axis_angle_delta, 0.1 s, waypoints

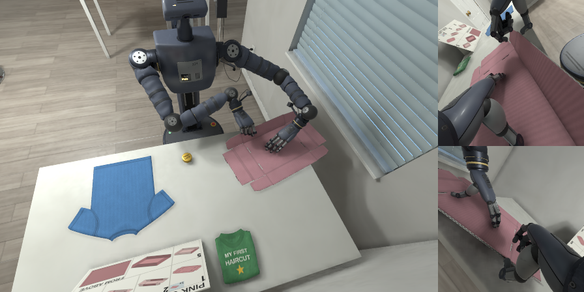R 450 225 829, 29 9 -95, 91 29 30, 24, tips 20 19 106, 16 74 108, 6 43 74, -10 40 66, -22 39 60. L 510 398 776, 1 0 -100, -29 96 0, 96, tips 15 37 106, 26 -137 105, 7 -144 107, -17 -136 106, -36 -122 88. Base. Camera 987 -128 1677, -50 18 -85, 27 96 5

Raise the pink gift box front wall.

right position: 0.1 0.1 0.0; rotation: -0.08 0.14 -0.99 0.2; gripper: 2.2; thumb: 0.0 0.3 -0.1; index: 0.0 0.0 0.0; middle: 0.0 0.0 0.0; ring: 0.0 0.0 0.0; little: 0.0 0.0 0.0
left position: -0.3 0.1 -1.1; rotation: 0.58 0.72 -0.39 1.7; thumb: 0.1 -0.1 0.1; index: 0.0 0.0 0.0; middle: 0.7 1.1 0.8; ring: -0.1 0.2 0.1; little: 0.0 0.0 -0.1
base: 0.0 0.0 0.0
